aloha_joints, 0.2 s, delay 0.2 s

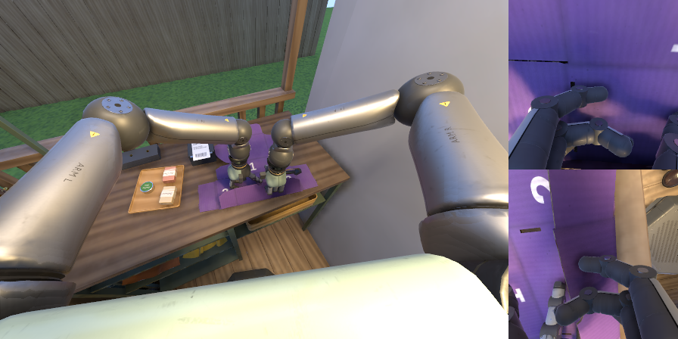R joints 96 29 -118 109 -63 -9 -16, 483 -128 40, 10 1 -100, -99 -7 -10, 60, tips 0 -99 130, 23 -5 136, 0 -21 98, -23 -4 135. L joints 92 1 -119 77 -65 7 -99, 533 6 10, 1 6 -100, 6 -100 -6, 56, tips 0 96 133, 23 5 137, 0 22 97, -23 4 136. Torso joints 761. Base. Head -7 53. Camera 127 -9 657, 60 -8 -80, -12 -99 0
[1.600, 0.021, -2.083, 1.349, -1.132, 0.114, -1.732, 0.45, 0.000, 0.096, 0.133, 0.023, 0.005, 0.137, 0.000, 0.022, 0.097, -0.023, 0.004, 0.136, 1.674, 0.503, -2.055, 1.909, -1.097, -0.149, -0.277, 0.47, 0.000, -0.099, 0.130, 0.023, -0.005, 0.136, 0.000, -0.021, 0.098, -0.023, -0.004, 0.135, 0.761, 0.000, 0.000, 0.000, -0.125, 0.925]

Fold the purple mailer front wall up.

[1.587, -0.014, -2.110, 1.309, -1.157, 0.126, -1.744, 0.33, 0.000, 0.081, 0.143, 0.023, 0.004, 0.138, 0.000, 0.022, 0.097, -0.023, -0.002, 0.141, 1.667, 0.494, -2.059, 1.887, -1.093, -0.146, -0.288, 0.47, 0.000, -0.098, 0.131, 0.023, -0.012, 0.130, 0.000, -0.021, 0.098, -0.023, -0.014, 0.132, 0.760, 0.000, 0.000, 0.000, -0.127, 0.927]
